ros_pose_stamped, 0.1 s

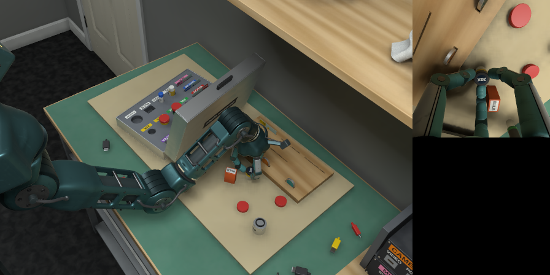R 633 -35 911, 2 -9 -100, -97 -22 0, 26, tips 0 -21 153, 19 11 153, -18 10 153. Base. Camera 92 -593 1900, 38 55 -75, 83 -55 1
pose: {position: {x: 0.6330, y: -0.0351, z: 0.9113}, orientation: {x: 0.782, y: -0.622, z: 0.035, w: 0.029}}
gripper: {position: 0.0256}
thumb: {thumb_x: 0.0000, thumb_y: -0.0205, thumb_z: 0.1529}
index: {index_x: 0.0192, index_y: 0.0111, index_z: 0.1527}
middle: {middle_x: -0.0179, middle_y: 0.0103, middle_z: 0.1530}
base: {forward: 0.0000, left: 0.0000, turn_left: 0.000}

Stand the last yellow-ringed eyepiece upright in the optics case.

pose: {position: {x: 0.6332, y: -0.0352, z: 0.9113}, orientation: {x: 0.782, y: -0.622, z: 0.035, w: 0.029}}
gripper: {position: 0.0090}
thumb: {thumb_x: 0.0000, thumb_y: -0.0120, thumb_z: 0.1489}
index: {index_x: 0.0098, index_y: 0.0056, index_z: 0.1482}
middle: {middle_x: -0.0064, middle_y: 0.0038, middle_z: 0.1475}
